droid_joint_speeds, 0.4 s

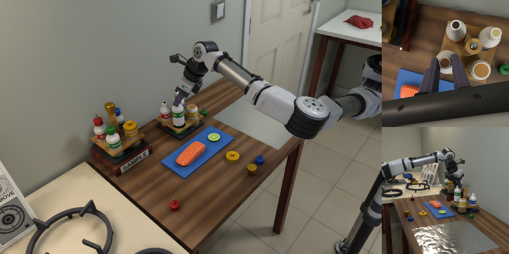R joints -75 98 78 87 -82 -78 148, 815 322 155, 45 17 -88, 33 -95 -1, 20. Torso joints 588. Base. Camera 207 989 735, 50 -61 -62, -79 -61 -5

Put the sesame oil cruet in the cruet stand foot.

[-0.01, -0.04, 0.01, 0.01, 0.01, 0.01, 0.00, 0.90, 0.000, 0.000, 0.000, 0.000]
